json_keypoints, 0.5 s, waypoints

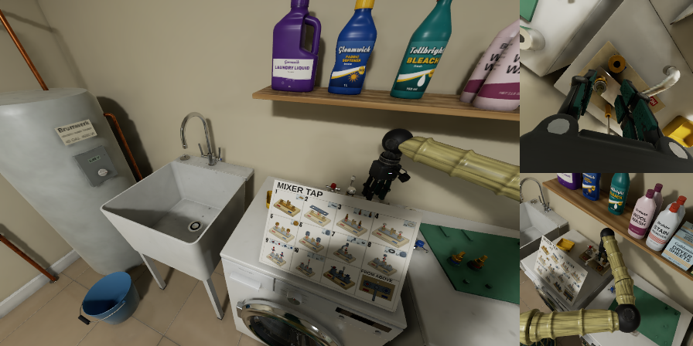R 660 -538 990, -1 0 -100, -2 100 0, 42. Base. Camera 139 -10 1478, 83 -9 -56, -11 -99 0
{"arm": {"points": [660.6, -538.3, 1109.9, 660.3, -569.1, 989.8, 659.2, -506.7, 990.0]}, "base": [0.0, 0.0, 0.000]}

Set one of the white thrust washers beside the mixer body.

{"arm": {"points": [680.0, -546.9, 1110.0, 688.3, -575.2, 989.9, 670.2, -518.5, 990.0]}}
